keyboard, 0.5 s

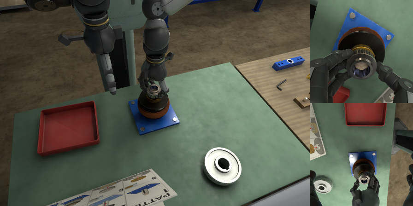R -131 405 431, -1 100 0, -34 -1 94, 126, tips 0 -93 133, 23 92 135, 0 92 135, -23 92 135. L 16 559 487, 0 100 0, 70 0 -71, 48, tips 0 33 145, 23 -24 147, 0 -33 146, -23 -22 146. Base. Camera 716, 3 80 61, 100 -4 0

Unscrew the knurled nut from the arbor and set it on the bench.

L> r1 s2 q62 x15
